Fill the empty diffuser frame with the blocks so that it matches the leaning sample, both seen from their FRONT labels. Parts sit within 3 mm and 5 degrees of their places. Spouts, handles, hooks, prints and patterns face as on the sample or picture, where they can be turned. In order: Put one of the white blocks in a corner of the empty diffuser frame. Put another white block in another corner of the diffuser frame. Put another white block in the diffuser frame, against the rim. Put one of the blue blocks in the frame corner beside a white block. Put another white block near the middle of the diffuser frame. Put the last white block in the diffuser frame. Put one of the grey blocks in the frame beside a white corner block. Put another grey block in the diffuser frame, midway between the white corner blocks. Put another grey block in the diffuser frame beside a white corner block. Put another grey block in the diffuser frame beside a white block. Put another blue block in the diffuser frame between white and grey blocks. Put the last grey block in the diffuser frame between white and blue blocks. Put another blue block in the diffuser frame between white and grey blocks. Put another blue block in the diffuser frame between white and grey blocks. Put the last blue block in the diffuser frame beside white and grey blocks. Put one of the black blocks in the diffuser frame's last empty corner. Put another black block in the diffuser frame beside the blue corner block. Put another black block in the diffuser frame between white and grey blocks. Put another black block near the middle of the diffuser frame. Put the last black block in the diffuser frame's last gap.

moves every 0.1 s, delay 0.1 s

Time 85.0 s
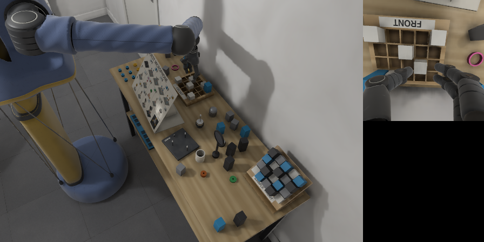C552 R520799579500600501452499588051t500462677i515536678m485536678e500665483

R474484542500506501500e495500536
R473487543500507500500
R472491542499506500500
R473490543500506500500
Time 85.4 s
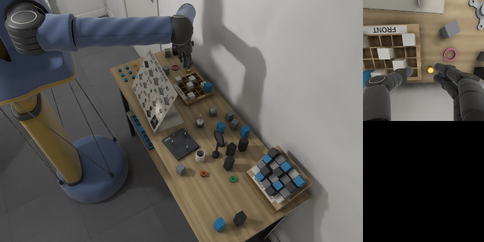C552 R509792596500600501461499592051t500462677i515536678m485536678e498663497

R472493543500506500500e488504538
R472494543500506500500e486504541
R472493543500507500500e485505539
R472494543500507500500e483506541
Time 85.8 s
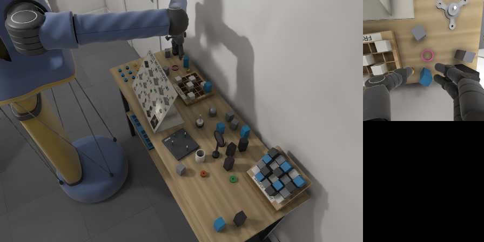C552 R498788615500600500470500595051t500462677i515536678m485536678e493664514

R472497543500506500500e481507541
R473500543501506499500e480509540
R474507540501506499500e478513540
R476512536500505500500e476514537
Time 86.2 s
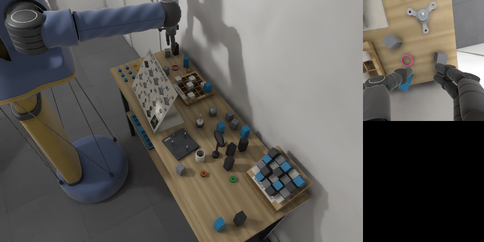C552 R486788634500600500480500598051t500462677i515536678m485536678e485667532

R481517528500504500500
R489519517
R495514507501501499500
R498506501
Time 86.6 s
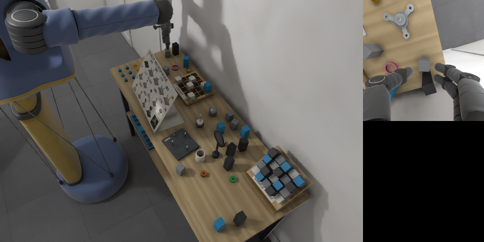C552 R478795647499600500486500599051t500462677i515536678m485536678e476673545

hold
hold
hold
R501510499500499500500
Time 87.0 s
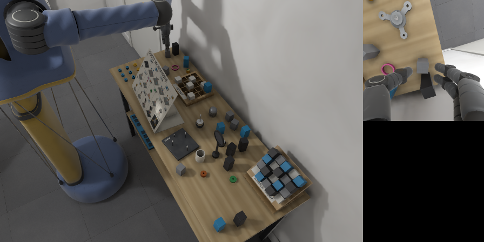C552 R478797647500600501486499599051t500462677i515536678m485536678e476674545

R502521498500497500500t500503500i500497500m500497500
R501521499t500505499m500496499
R500515500t500502500m500498500
R498509500t500506499i500496499m500495499
